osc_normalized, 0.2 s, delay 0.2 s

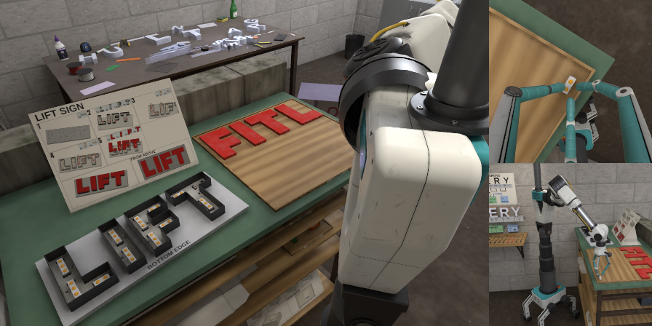R -62 -687 902, 0 0 -100, -78 62 0, 22, tips 0 -17 199, 15 9 199, -15 9 200. Base. Camera 98 352 1549, 23 -76 -60, -96 -27 -3

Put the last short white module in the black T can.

[0.000, -0.001, -0.041, 0.000, 0.000, 0.000, 0.75, 0.000, 0.000, 0.000, 0.000, 0.000, 0.000, 0.000, 0.000, 0.000, 0.000, 0.000, 0.000]
